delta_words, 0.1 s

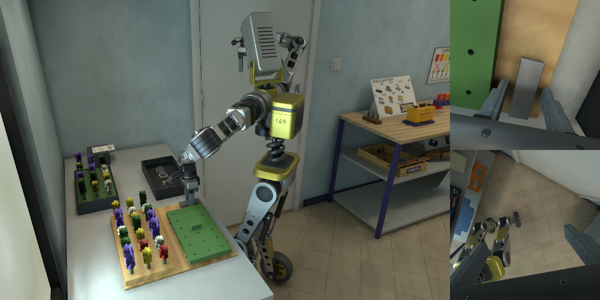R 115 364 1923, 0 100 0, 45 0 89, 110. L -153 811 1250, 0 100 0, -41 0 91, 48. Base. Camera 839, 0 41 91, 100 0 0

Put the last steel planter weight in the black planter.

R right 0 L right 0 close 40 B500500500
